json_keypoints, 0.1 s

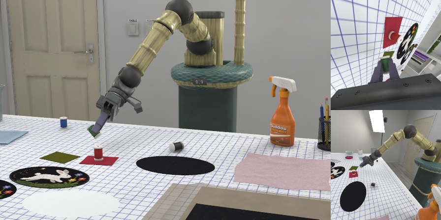R 782 -150 70, 69 -26 -68, 71 42 57, 16. Camera 2084 533 470, -92 -32 -22, -32 95 -1
{"arm": {"points": [699.4, -119.7, 150.9, 769.4, -157.9, 59.5, 794.7, -143.1, 79.6]}}

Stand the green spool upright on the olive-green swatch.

{"arm": {"points": [712.8, -131.0, 144.6, 789.1, -174.8, 61.5, 810.0, -157.6, 77.5]}}
